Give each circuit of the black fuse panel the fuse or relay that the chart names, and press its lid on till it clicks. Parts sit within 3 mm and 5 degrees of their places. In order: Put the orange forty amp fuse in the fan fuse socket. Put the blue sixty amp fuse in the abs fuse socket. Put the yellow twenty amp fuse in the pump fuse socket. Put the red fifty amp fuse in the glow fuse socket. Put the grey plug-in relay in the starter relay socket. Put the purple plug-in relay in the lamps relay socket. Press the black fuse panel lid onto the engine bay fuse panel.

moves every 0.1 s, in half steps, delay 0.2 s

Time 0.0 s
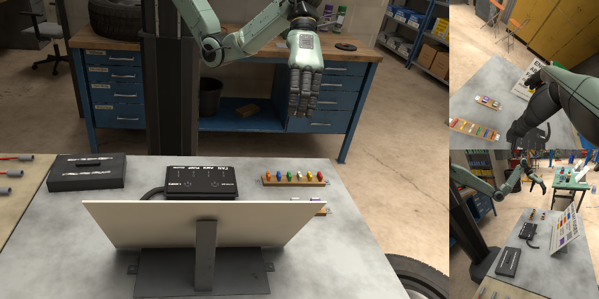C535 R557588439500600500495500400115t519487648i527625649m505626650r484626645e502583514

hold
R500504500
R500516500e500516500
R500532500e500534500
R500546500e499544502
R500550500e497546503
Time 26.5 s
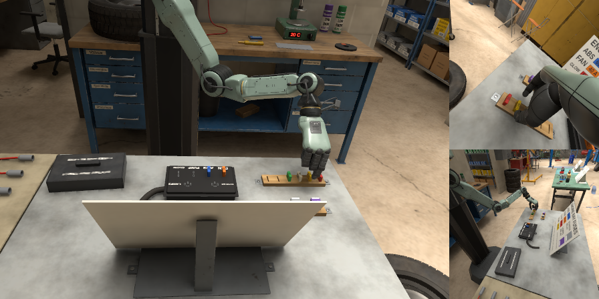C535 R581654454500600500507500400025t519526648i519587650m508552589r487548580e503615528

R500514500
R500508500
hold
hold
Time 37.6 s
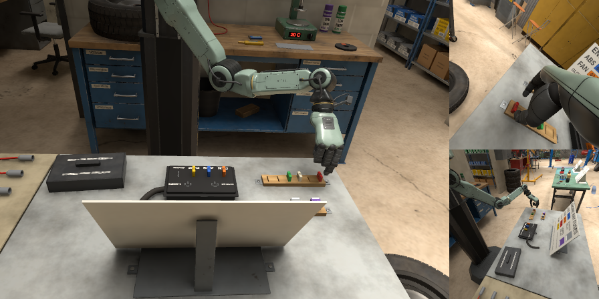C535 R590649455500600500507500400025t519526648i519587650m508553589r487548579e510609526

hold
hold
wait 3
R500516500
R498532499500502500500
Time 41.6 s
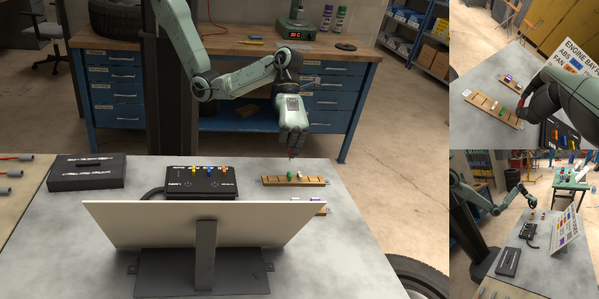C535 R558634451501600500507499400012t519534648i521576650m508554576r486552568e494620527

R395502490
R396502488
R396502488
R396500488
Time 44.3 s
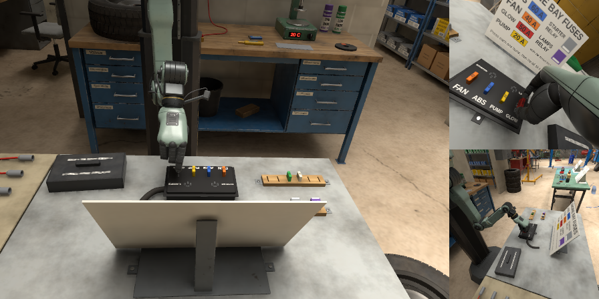C535 R477648443500600500505500400012t519534648i521576650m508554576r486552568e452636543

R500510500
R500508500
hold
hold
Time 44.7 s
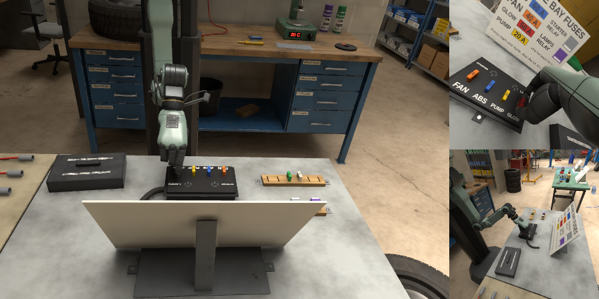C535 R477650444500600500505500400012t519534648i521576650m508554576r486552568e452637544

R500510500
R500516500
R500514500
hold
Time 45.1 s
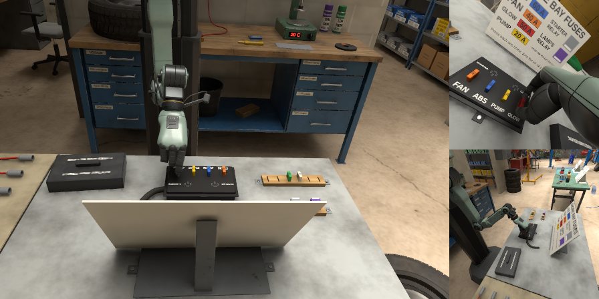C535 R477650444500600500505500400012t519534648i521576650m508554576r486552568e452637545

hold
R500508500t501509498i501491498
R500506500t500501500i500500501
R500502500t500499500i500501500
R500498500
R500478500t500499500i500500499
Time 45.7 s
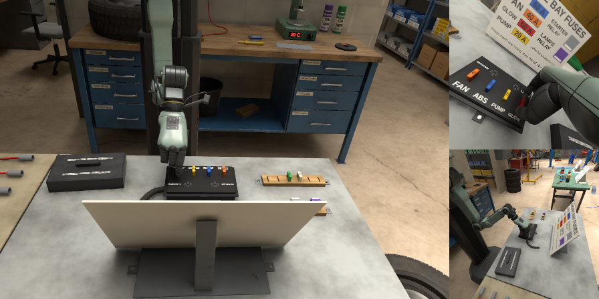C535 R477651444500600500505500400013t519533648i521577650m508554576r486552568e452637545

R499462504t500499500i500501500
R498470529t500495500i499504500m500500501r500500501
R497488550t500494500i499507500m500499506r500498505
R499508538i499506500m500500507r500497508
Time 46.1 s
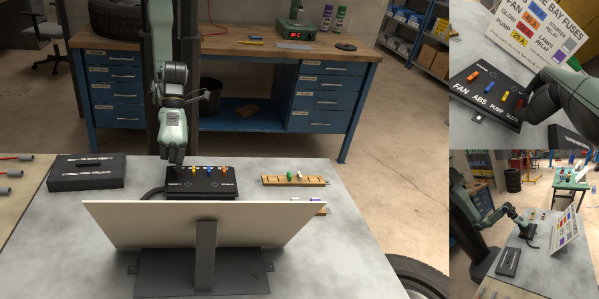C535 R477647444500600500505500400015t519532649i521578650m508554576r486552568e452636543

R499522515i500504500m500500507r500497508
R500526500i500502500m500500503r500499506
R498528499m499500503r500500504
R497530501i499503501m499500503
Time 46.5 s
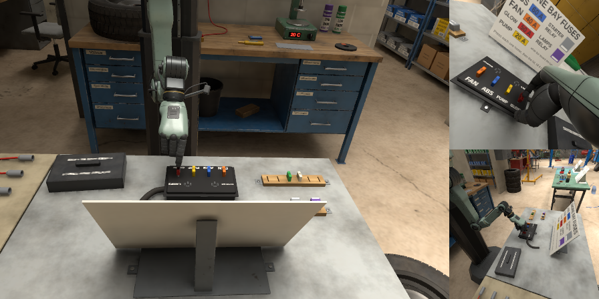C535 R477647451500600499505499400024t519526649i520585650m508553583r487549576e451637550

R497530501
Ri499504501m500500503
R497526501
Ri499506502m500500502
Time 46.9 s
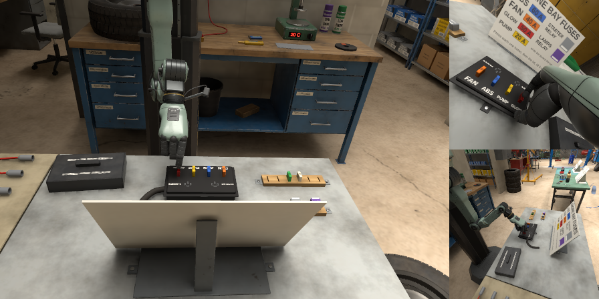C535 R477648451501600497505497400023t519526649i520583649m508553586r487549579e450637552

hold
R497522501i499507502m500500501
R500506500i498508502
R501488496i498508501
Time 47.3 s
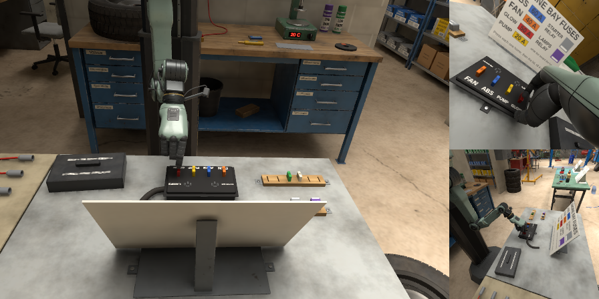C535 R477648451501600497505497400023t519526649i520584650m508553589r487549579e450638552

R506472494
R515460493i500499499
R538464488i501496499
R565474479
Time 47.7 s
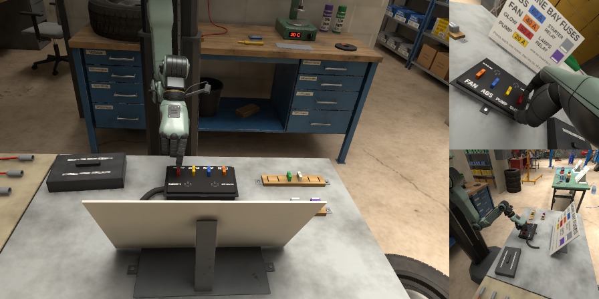C535 R478644450500600500505500400027t519526649i519591651m508553589r487549579e451637548

R583488470
R592496467
R595498466i500499500
R594498468498498499500
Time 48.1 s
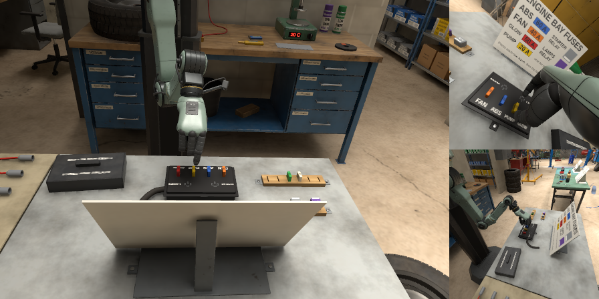C535 R493640445500600500505500400025t519526649i520588650m508553589r487549579e457635538

R594500468
R592500467
R592500467
R594500468499498497500
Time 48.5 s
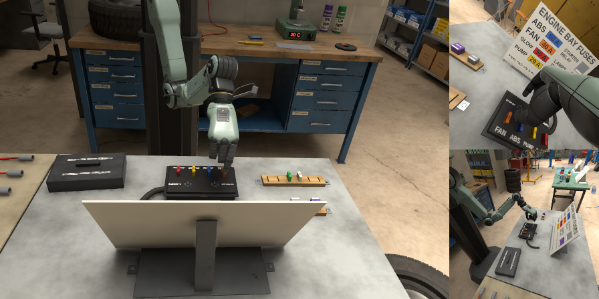C535 R514639438499600500505500400025t519526649i520587650m508553589r487549579e468630528

R592500467
R592500467
R594500468
R592500467499498497500
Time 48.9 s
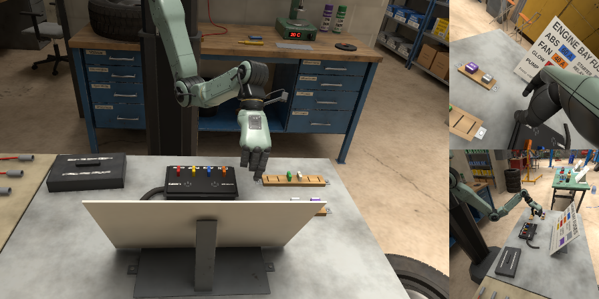C535 R535639431499600501506501400025t519526649i520587650m508553589r487549579e480624520

R592506467
R588514468
R566526475
R541536485
